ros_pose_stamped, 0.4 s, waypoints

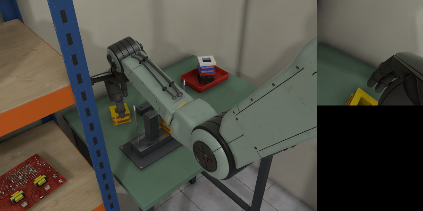R 762 85 859, 0 0 -100, 99 -12 0, 72, tips 20 11 149, 27 102 150, 5 102 149, -17 102 145. Base. Camera 2 288 1440, 72 -33 -61, -45 -89 -6
pose: {position: {x: 0.7619, y: 0.0846, z: 0.8593}, orientation: {x: 0.748, y: 0.663, z: 0.001, w: 0.001}}
gripper: {position: 0.0720}
thumb: {thumb_x: 0.0195, thumb_y: 0.0107, thumb_z: 0.1486}
index: {index_x: 0.0273, index_y: 0.1019, index_z: 0.1499}
middle: {middle_x: 0.0049, middle_y: 0.1017, middle_z: 0.1494}
ring: {ring_x: -0.0165, ring_y: 0.1021, ring_z: 0.1454}
base: {forward: 0.0000, left: 0.0000, turn_left: 0.000}

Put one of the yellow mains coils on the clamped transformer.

pose: {position: {x: 0.7625, y: 0.0852, z: 0.8355}, orientation: {x: 0.754, y: 0.657, z: 0.001, w: 0.001}}
gripper: {position: 0.0615}
thumb: {thumb_x: 0.0195, thumb_y: 0.0167, thumb_z: 0.1486}
index: {index_x: 0.0273, index_y: 0.0968, index_z: 0.1499}
middle: {middle_x: 0.0049, middle_y: 0.0967, middle_z: 0.1494}
ring: {ring_x: -0.0165, ring_y: 0.0971, ring_z: 0.1454}
base: {forward: 0.0001, left: 0.0000, turn_left: 0.000}
